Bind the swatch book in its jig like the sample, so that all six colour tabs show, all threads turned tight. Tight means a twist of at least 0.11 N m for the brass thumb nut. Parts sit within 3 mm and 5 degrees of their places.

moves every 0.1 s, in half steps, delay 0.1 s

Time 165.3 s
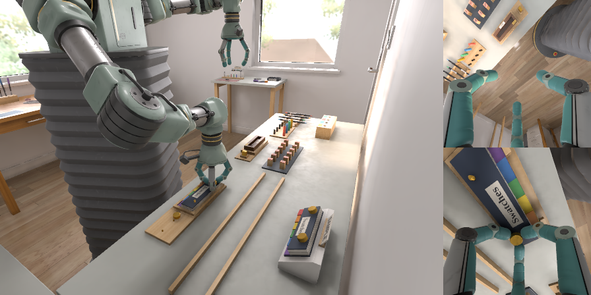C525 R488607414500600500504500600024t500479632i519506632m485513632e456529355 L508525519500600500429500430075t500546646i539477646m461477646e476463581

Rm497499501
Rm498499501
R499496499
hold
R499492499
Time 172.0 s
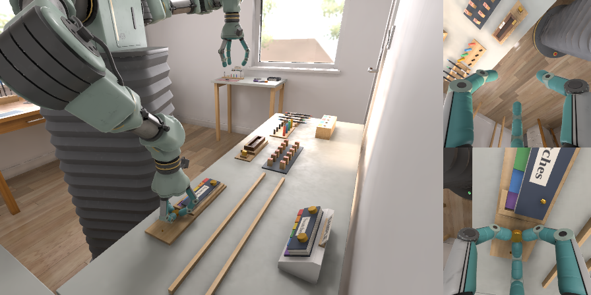C525 R463608381500600501569500428015t500482632i514509633m490506631e445504330 L508525519500600500429500430075t500546646i539477646m461477646e476463581

R503452506500474500500
R508460511500444500500e520474503
R515472519500416500500e528484512
R521484524500394500500e537492520
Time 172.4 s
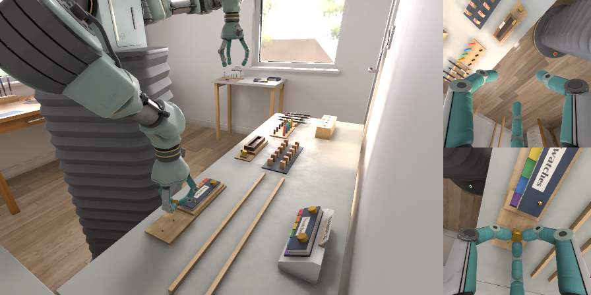C525 R464600382500600501582500443015t500482632i514509633m490506631e446498329 L508525519500600500429500430075t500546646i539477646m461477646e476463581

R524492527500384500500i494494495e541496524
R524496527500378500500t500505497m503499499e541498527
R525498526500378500500i493493494m504498498e541498527
R525498526500378500500e549490533
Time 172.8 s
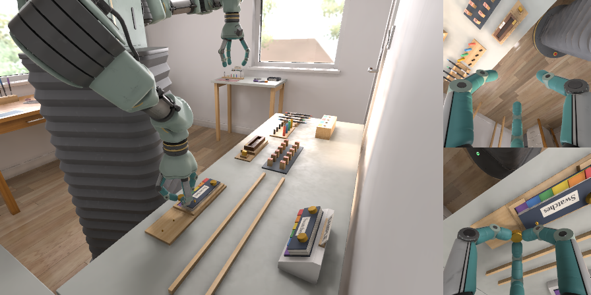C525 R468599386500600500600500508015t500482632i514509633m490506632e452497332 L509525519500600500429500430075t500546646i539477646m461477646e476463581

R524498527500378500500
R524498527500380500500t500506497m503499499
R521496524500388500500
R517498517500412500500
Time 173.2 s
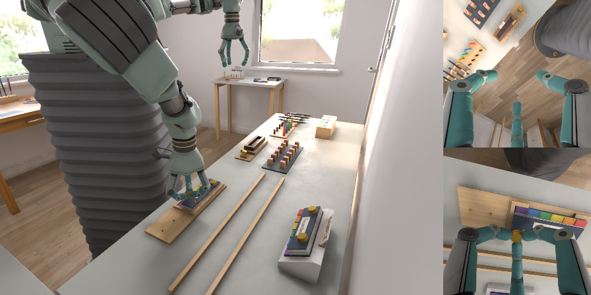C525 R473599391500600500570500571015t500482632i514509633m490506632e461494338 L508525519500600500429500430075t500546646i539477646m461477646e476463581

R511498511500442500500
R503498506500470500500
Rt500504497i495494495m501499499
hold
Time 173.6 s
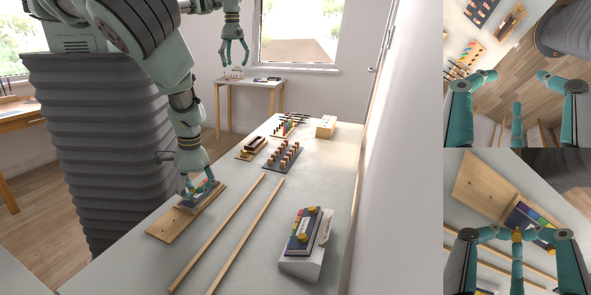C525 R475599393500600500542500591015t500482632i514509633m490506632e468490343 L509525519500600500429500430075t500546646i539477646m461477646e476463581

hold
hold
hold
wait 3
R500508500
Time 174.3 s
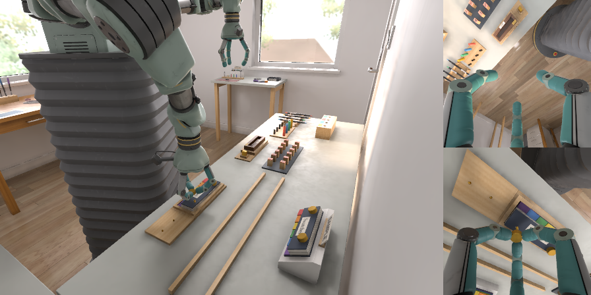C525 R475599393500600500542500591015t500482632i514509632m489506632e468490344 L508525519500600500429500430075t500546646i539477646m461477646e476463581

R503518503
R503526503499498499500
R503524503
R500518500
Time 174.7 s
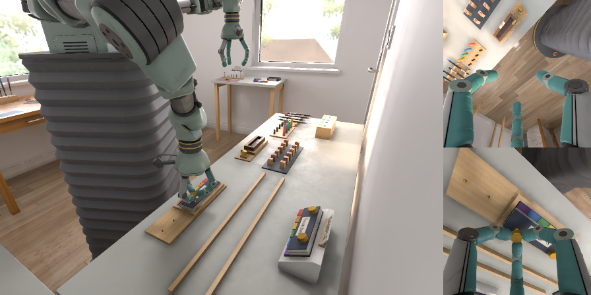C525 R476602393500600500541500591015t500482632i514509632m489506632e469492345 L508525519500600500429500430075t500546646i539477646m461477646e476463581

R500512500
R499506501
R497504500
R497502500
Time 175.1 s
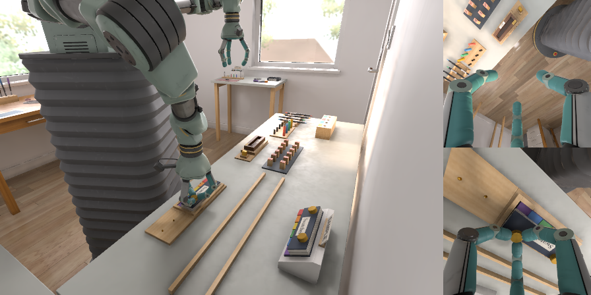C525 R476605393500600500541500591015t500482632i514509632m489506632e469495346 L508525519500600500429500430075t500546646i539477646m461477646e476463581

hold
hold
hold
hold
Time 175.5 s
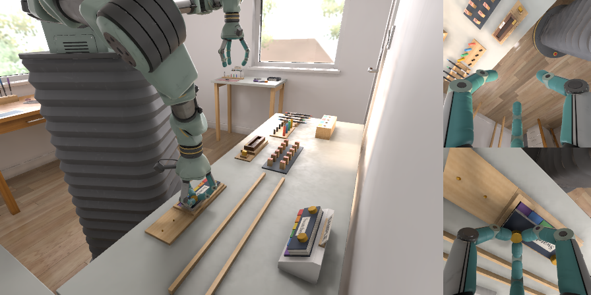C525 R476605393500600500541500591015t500482632i514509632m489506632e469495346 L508525519500600500429500430075t500546646i539477646m461477646e476463581

R497498500
hold
hold
R496498501
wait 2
R497498500500522500500t500506497i494493495m503499499
R496498499500548500500t500507496i493493494m504498499
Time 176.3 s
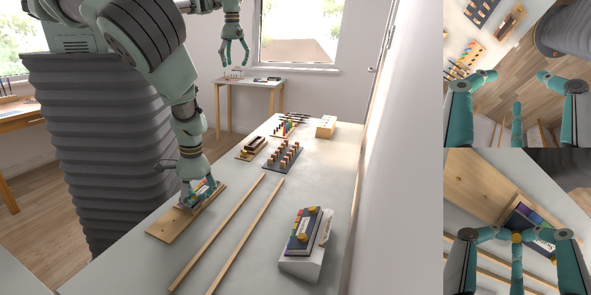C525 R476605393500600500541500591015t500482632i513509632m489506632e469495346 L508525519500600500429500430075t500546646i539477646m461477646e476463582

R496498499500586500500i492493494
R496498499501614499500m504498498
R494498497501634499500
R494500497501642499500
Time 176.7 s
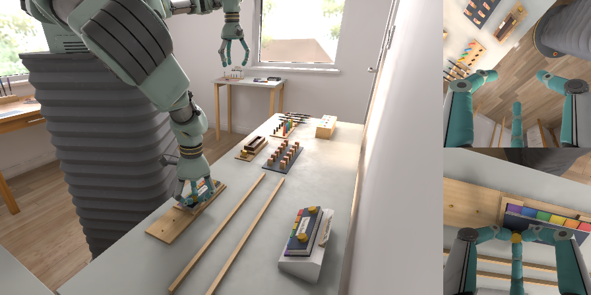C525 R476605393500600500580500560015t500482632i513509632m489506632e464499343 L509525519500600500429500430075t500546646i539477646m461477646e476463582

R493500496500644500500
R493500499500644500500
R492498500500644500500
R492498500500644500500
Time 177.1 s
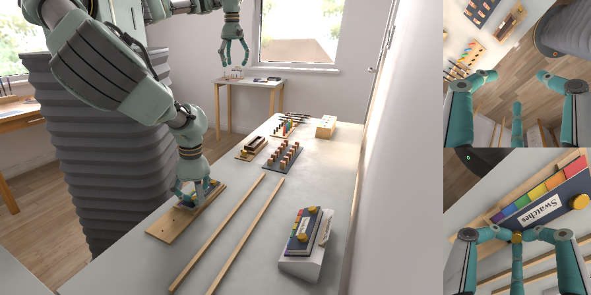C525 R476605392500600500598500481015t500482632i513509632m489507632e456507338 L508525519500600500429500430075t500546646i539477646m461477646e476463582

R490498501500644500500
R490498501500644500500
R491498503500644500500i493491493m504497498
R491498503500646500500
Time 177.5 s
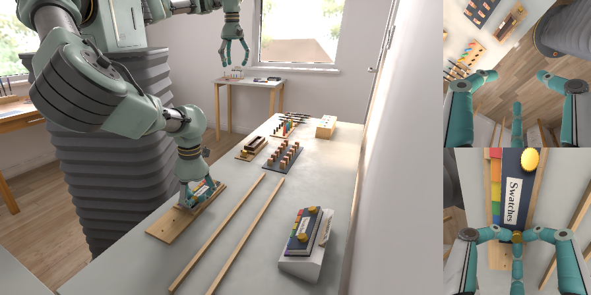C525 R475605392500600500551500414015t500483632i513510632m489507632e448513336 L508525519500600500429500430075t500546646i539477646m461477646e476463582

R491498506500646500500
R491498506500644500500
R494500506500644500500
R494500506500644500500
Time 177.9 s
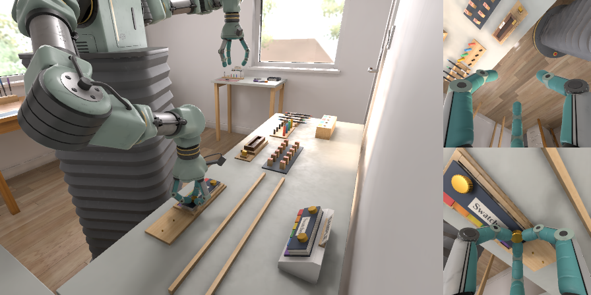C525 R474605392500600500469500405015t500482632i515509632m490507632e441520336 L508525519500600500429500430075t500546646i539477646m461477646e476463581

R496498507500644500500
R496498507500644500500
R497498506500644500500e476534515
R499500504500644500500e487522513
